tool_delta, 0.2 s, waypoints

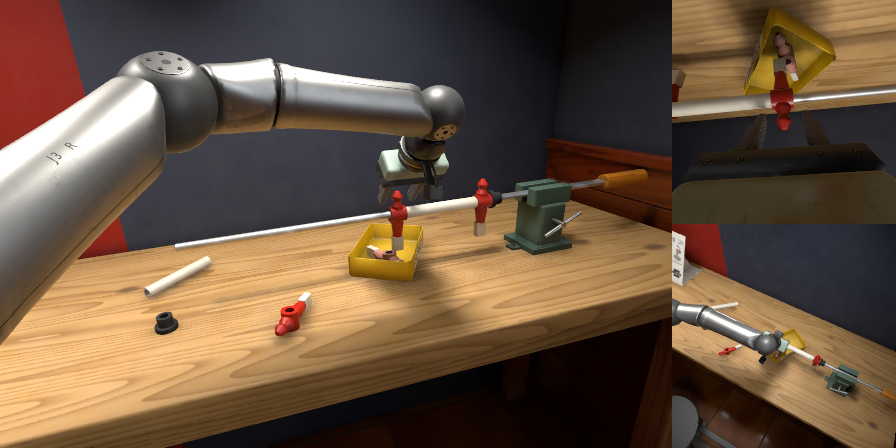R 105 221 731, -17 74 65, -97 -1 -24, 50. Base. Camera 383, -2 35 94, 100 7 0

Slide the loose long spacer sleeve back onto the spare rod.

R500500492 B500500500
